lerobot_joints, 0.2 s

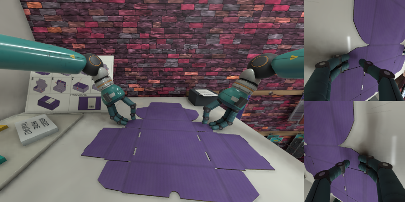R joints 66 54 -62 73 -76 68 -65, 541 -196 22, 0 46 -89, -2 -89 -46, 19, tips 0 -19 146, 12 17 147, -12 17 147. L joints 73 47 -69 71 -75 64 -60, 547 125 24, -1 -47 -88, 0 -88 47, 22, tips 0 19 145, 12 -20 147, -12 -20 147. Torso joints 480. Base. Camera 199 7 251, 92 6 -39, 7 -100 0
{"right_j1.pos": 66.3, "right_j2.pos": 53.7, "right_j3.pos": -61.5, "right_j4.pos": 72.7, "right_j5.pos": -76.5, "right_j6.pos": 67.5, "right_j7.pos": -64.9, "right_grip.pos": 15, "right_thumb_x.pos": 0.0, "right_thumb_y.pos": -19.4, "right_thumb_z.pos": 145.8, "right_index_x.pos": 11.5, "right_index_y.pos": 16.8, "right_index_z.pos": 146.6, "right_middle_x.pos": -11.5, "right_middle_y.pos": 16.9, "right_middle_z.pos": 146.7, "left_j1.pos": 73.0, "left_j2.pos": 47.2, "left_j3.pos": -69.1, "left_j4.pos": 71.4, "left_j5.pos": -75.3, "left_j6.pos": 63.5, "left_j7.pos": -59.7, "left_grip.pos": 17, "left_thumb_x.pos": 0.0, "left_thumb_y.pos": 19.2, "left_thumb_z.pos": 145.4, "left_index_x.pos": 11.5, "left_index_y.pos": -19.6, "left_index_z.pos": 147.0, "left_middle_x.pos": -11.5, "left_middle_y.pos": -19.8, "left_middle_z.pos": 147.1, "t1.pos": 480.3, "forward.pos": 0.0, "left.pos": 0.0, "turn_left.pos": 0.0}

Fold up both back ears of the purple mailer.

{"right_j1.pos": 66.6, "right_j2.pos": 53.1, "right_j3.pos": -61.1, "right_j4.pos": 69.4, "right_j5.pos": -75.7, "right_j6.pos": 68.5, "right_j7.pos": -67.8, "right_grip.pos": 17, "right_thumb_x.pos": 0.0, "right_thumb_y.pos": -19.3, "right_thumb_z.pos": 145.8, "right_index_x.pos": 11.5, "right_index_y.pos": 19.8, "right_index_z.pos": 147.6, "right_middle_x.pos": -11.5, "right_middle_y.pos": 18.9, "right_middle_z.pos": 147.7, "left_j1.pos": 73.7, "left_j2.pos": 44.8, "left_j3.pos": -69.0, "left_j4.pos": 68.9, "left_j5.pos": -75.2, "left_j6.pos": 63.3, "left_j7.pos": -60.1, "left_grip.pos": 5, "left_thumb_x.pos": 0.0, "left_thumb_y.pos": 19.9, "left_thumb_z.pos": 144.9, "left_index_x.pos": 11.5, "left_index_y.pos": -15.1, "left_index_z.pos": 146.8, "left_middle_x.pos": -11.5, "left_middle_y.pos": -14.1, "left_middle_z.pos": 147.0, "t1.pos": 479.8, "forward.pos": 0.1, "left.pos": -0.1, "turn_left.pos": 0.0}
